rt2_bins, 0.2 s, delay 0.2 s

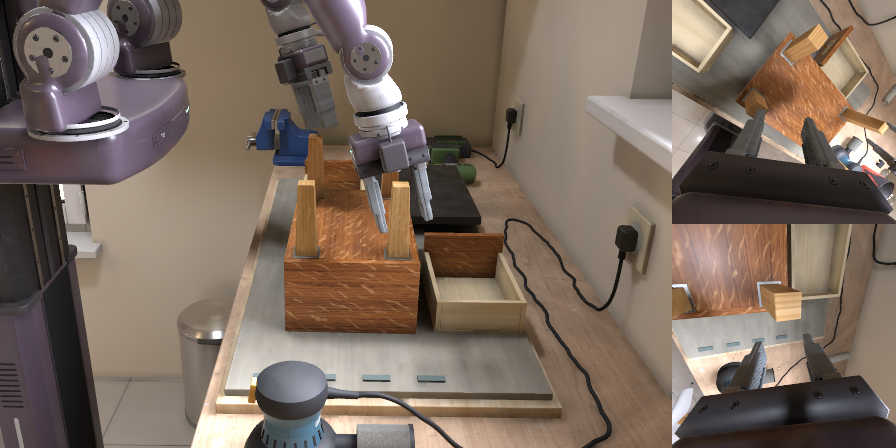R 504 -229 238, 25 -3 -97, 96 14 24, 52. L 383 54 296, 29 -13 -95, 47 -84 26, 52. Base. Camera 413 -1089 589, 0 92 -39, 100 1 1

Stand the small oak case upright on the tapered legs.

0 123 119 131 105 105 165 113 142 138 129 101 102 155 114 128 128 128
